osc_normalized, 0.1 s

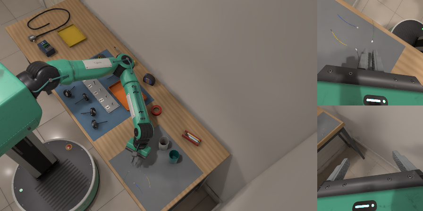R 527 -314 206, 60 53 -60, 63 -78 -5, 110. L 506 313 65, 7 -46 -89, -98 -21 3, 10. Camera 840 29 1389, -30 40 -87, 76 65 4

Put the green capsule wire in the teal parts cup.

[0.000, 0.000, 0.000, 0.000, 0.000, 0.000, -1.00, -0.006, -0.029, -0.030, -0.056, -0.016, -0.005, 0.82]
